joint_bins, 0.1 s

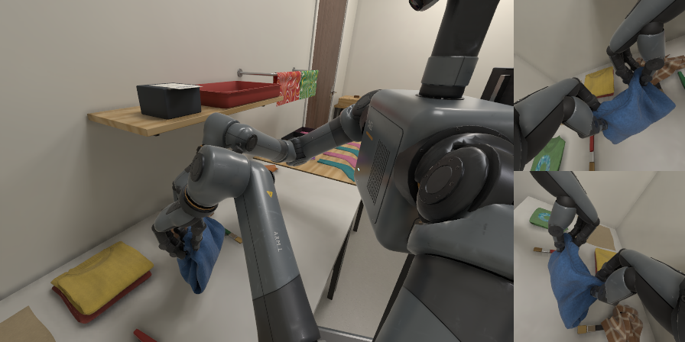R joints 42 31 -42 117 48 -81 29, 518 31 965, -12 7 -99, 74 67 -4, 5, tips 20 37 123, 25 59 126, 6 58 126, -13 48 121. L joints 20 43 -29 137 29 -97 60, 487 136 965, -6 -12 -99, -100 -3 7, 4, tips 15 -31 124, 24 -51 125, 6 -52 126, -13 -48 121. Torso joints 645. Base. Camera 274 470 1317, 18 -88 -43, -98 -21 2

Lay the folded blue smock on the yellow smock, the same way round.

128 128 128 128 128 128 128 0 128 128 128 128 128 128 128 128 128 128 128 128 127 128 128 128 128 128 128 0 128 128 128 128 128 128 128 128 128 128 128 128 128 128 128 128
